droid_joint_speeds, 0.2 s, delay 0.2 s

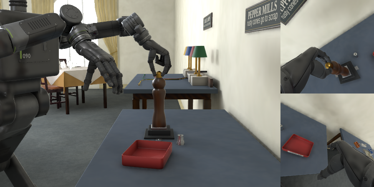R joints 76 39 -67 120 -131 97 -110, 465 -121 243, 0 0 -100, 100 0 0, 96, tips 15 -12 123, 21 106 124, 4 106 125, -13 107 122, -28 104 102. L joints 110 60 -104 121 61 -87 92, 465 285 256, 0 -1 -100, -86 -50 0, 16, tips 15 -29 124, 24 -59 126, 6 -60 125, -10 -41 58, -21 -41 53. Torso joints 296. Base. Camera 975 -862 355, -46 88 -14, 89 46 -1

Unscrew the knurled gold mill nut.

[0.00, 0.00, 0.00, 0.01, 0.00, 0.00, 0.00, 0.00, 0.000, 0.000, 0.000, 0.000, 0.000, 0.000, 0.000, 0.000, 0.000, 0.000, 0.000, 0.000, 0.000, 0.000, 0.000, 0.40, -0.70, -0.68, -0.83, 1.18, -0.35, 1.79, 0.99, 0.000, 0.000, 0.000, 0.000, 0.000, 0.000, 0.000, 0.000, 0.000, 0.000, 0.000, 0.000, 0.000, 0.000, 0.000, 0.001, 0.000, 0.000, 0.00]
